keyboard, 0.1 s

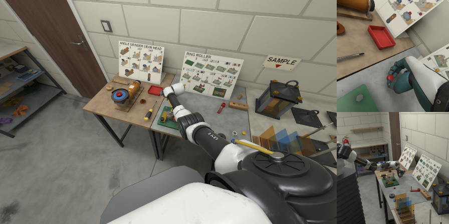R 24 685 653, 0 100 -1, -21 1 98, 14, tips 16 31 124, 24 61 125, 6 60 125, -10 40 63, -21 39 57. Base. Head -22 52. Camera 701, 0 79 61, 100 0 0

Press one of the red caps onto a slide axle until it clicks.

> r3 x14 index -1 -1 0 middle -1 -1 0 ring 0 0 -1
